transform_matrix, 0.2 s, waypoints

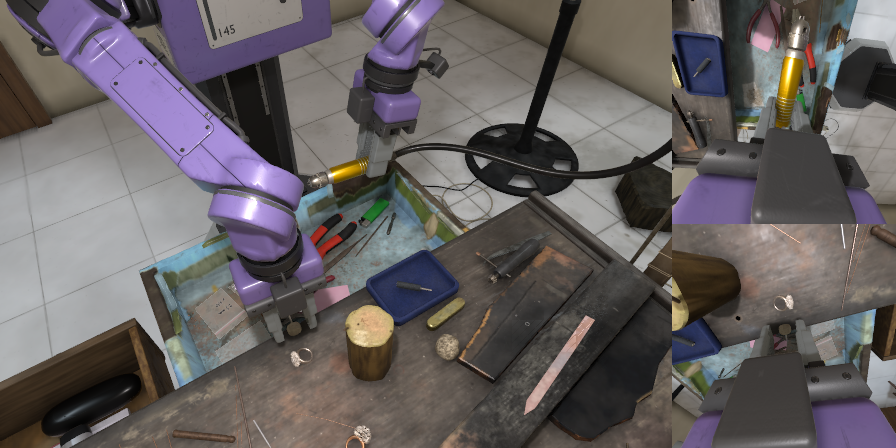R 669 -211 120, 8 -1 -100, -10 -99 0, 34. L 538 -5 192, -1 -20 -98, -100 9 -1, 23. Camera 953 -277 633, -58 29 -76, 50 86 -6
right matrix: 0.991 -0.104 0.084 0.669 -0.104 -0.995 -0.009 -0.211 0.085 0.000 -0.996 0.120; gripper: 0.034
left matrix: -0.086 -0.996 -0.005 0.538 -0.976 0.086 -0.203 -0.005 0.202 -0.012 -0.979 0.192; gripper: 0.023

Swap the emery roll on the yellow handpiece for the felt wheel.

right matrix: 0.991 -0.104 0.087 0.669 -0.104 -0.995 -0.008 -0.211 0.087 -0.001 -0.996 0.103
left matrix: -0.089 -0.996 -0.001 0.537 -0.976 0.087 -0.198 -0.005 0.198 -0.017 -0.980 0.194; gripper: 0.000
